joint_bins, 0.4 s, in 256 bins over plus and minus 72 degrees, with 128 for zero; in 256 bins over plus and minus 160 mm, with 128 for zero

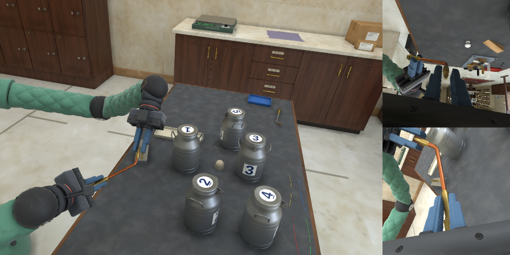R joints 70 18 -49 78 -74 66 2, 913 117 978, -2 92 -39, 72 -26 -65, 11. L joints 74 37 -39 76 -83 88 135, 958 250 1033, 21 -72 -66, 98 21 8, 16. Torso joints 458. Base. Camera 1388 -311 1563, -35 77 -54, 89 46 7

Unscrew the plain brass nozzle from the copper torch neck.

128 128 128 128 128 128 128 1 127 127 130 128 127 128 50 36 128 128 128 128
